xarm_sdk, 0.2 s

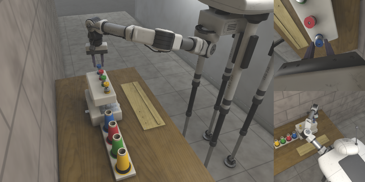R 814 -148 240, 0 0 -100, 99 -16 0, 33. Base. Camera 949 869 775, -27 -77 -58, -94 33 0
arm.set_servo_cartesian([813.9, -147.8, 240.4, 179.8, 0.2, 80.7])
arm.set_gripper_position(252)
base.move(0.0, 0.0, 0.0)

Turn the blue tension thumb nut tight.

arm.set_servo_cartesian([813.8, -148.2, 240.5, 179.8, 0.2, 105.7])
arm.set_gripper_position(174)
base.move(-0.1, 0.0, 0.0)
